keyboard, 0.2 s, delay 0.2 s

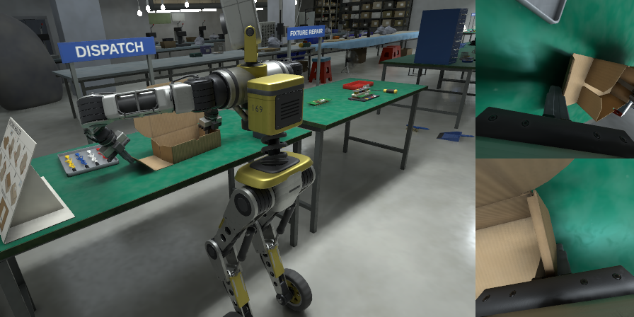R -169 533 1487, -18 97 17, 70 0 71, 9. L -465 504 1187, 38 84 38, 60 -54 60, 0. Base. Camera 552, -2 40 92, 100 4 0

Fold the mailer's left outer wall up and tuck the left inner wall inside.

R> x8 L> d8 r15 w7 k1 j1
